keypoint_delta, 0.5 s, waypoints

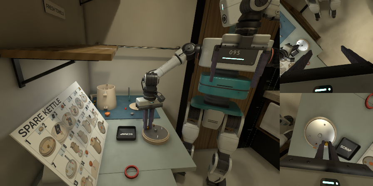R 60 417 608, 0 100 0, -92 0 -38, 17. L 359 123 503, 0 100 0, 92 0 -40, 128. Base. Camera 1261, 2 35 94, 100 -5 0

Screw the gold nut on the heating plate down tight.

R500500500507500509493500491 L499500501 B500500500
